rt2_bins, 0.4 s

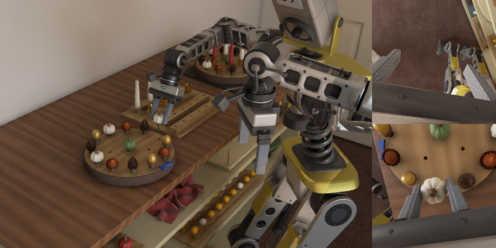R 412 -264 117, 29 30 -91, 71 -71 0, 41. L 296 341 356, 0 0 -100, 0 -100 0, 110. Base. Camera 608 1184 914, -17 -86 -49, -98 18 3

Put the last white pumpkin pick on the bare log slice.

0 128 128 110 128 128 128 184 128 128 128 128 128 128 0 128 128 128
